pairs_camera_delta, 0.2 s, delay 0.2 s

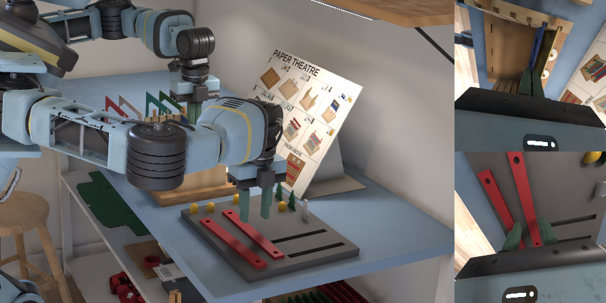R 56 129 1557, -4 93 36, 88 -13 45, 38. L -81 -61 1850, -3 93 37, 90 -13 42, 1. Base. Camera 1535, 3 -93 -36

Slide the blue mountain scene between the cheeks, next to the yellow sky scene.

R: position x=+0 y=+0 z=+0 | L: position x=+0 y=+2 z=+1 rotation rx=+0.0 ry=+0.0 rz=+0.0 grip=+11 | base forward=+0 left=+0 turn_left=+0.0
